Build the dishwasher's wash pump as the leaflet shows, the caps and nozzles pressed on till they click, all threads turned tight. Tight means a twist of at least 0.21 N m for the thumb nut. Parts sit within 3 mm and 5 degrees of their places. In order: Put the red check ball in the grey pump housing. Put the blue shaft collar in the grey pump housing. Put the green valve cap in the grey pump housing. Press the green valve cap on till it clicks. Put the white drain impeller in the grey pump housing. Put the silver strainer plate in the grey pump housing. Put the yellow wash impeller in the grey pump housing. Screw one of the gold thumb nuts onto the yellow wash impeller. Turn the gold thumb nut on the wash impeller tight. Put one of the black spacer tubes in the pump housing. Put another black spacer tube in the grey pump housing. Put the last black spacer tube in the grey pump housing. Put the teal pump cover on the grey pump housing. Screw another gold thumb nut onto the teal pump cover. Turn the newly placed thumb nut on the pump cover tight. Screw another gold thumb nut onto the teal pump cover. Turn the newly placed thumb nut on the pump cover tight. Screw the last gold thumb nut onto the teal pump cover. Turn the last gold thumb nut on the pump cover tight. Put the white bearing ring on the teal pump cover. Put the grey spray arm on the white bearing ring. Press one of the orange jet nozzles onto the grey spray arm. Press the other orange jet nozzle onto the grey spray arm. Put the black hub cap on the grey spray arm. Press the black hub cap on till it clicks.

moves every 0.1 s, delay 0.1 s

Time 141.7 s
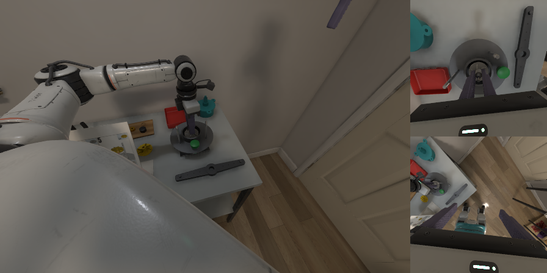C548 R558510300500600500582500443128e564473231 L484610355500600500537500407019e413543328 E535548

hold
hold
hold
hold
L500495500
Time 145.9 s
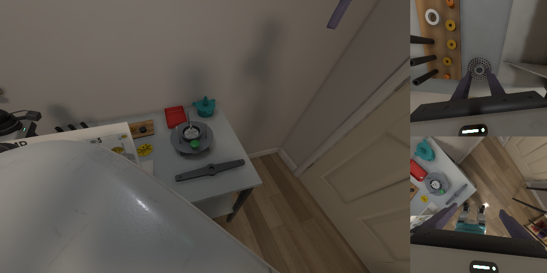C548 R558510300500600500582500443128e564473231 L346620324500600500549501413044e369534254 E535548

Le502476510
Le503478510
Le503481510
hold
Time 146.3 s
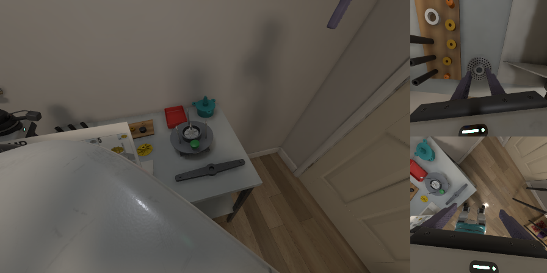C548 R558510300500600500582500443128e564473231 L346620324500600500549500413044e370523258 E535548

hold
hold
L499502498
L498505498
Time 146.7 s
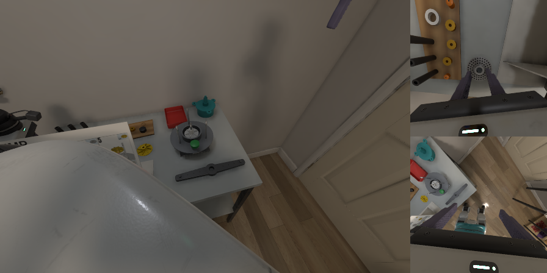C548 R558510300500600500582500443128e564473231 L346620324500600500549500413044e371521260 E535548

L498509498
L499512500
L500516500
L500518500
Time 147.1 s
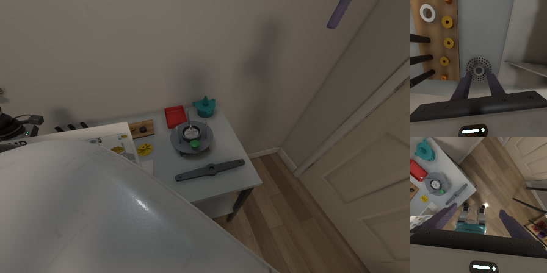C548 R558510300500600500582500443128e564473231 L346624323500600500549500413044e370522260 E535548

L500514500
L500509500
hold
L500501500
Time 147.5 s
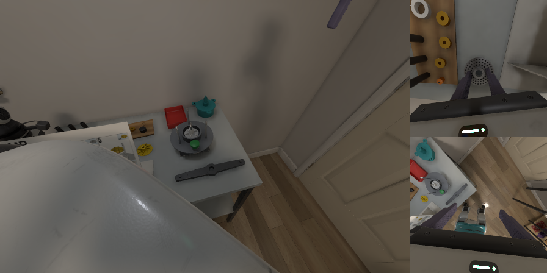C548 R558510300500600500582500443128e564473231 L346630323500600501549501413044e370525262 E535548

L500500500499500500480
L500501500
L500501500500500500500
hold
